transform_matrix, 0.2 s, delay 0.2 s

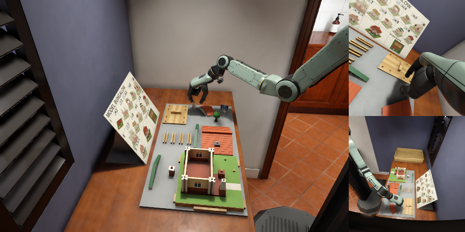R 686 -229 109, 5 2 -100, 99 10 5, 17, tips 19 31 149, 20 82 150, 8 52 90, -13 48 80. Base. Camera 419 915 809, 27 -78 -57, -95 -32 -1
matrix: -0.100 0.994 0.046 0.686 0.995 0.099 0.016 -0.229 0.011 0.047 -0.999 0.109; gripper: 0.017; thumb: 0.019 0.031 0.149; index: 0.020 0.082 0.150; middle: 0.008 0.052 0.090; ring: -0.013 0.048 0.080
base: 0.000 0.000 0.000

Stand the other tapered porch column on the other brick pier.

matrix: 0.085 0.995 0.050 0.713 0.996 -0.084 -0.008 -0.289 -0.004 0.051 -0.999 0.101; thumb: 0.020 0.032 0.149; middle: 0.007 0.052 0.090; ring: -0.013 0.048 0.079
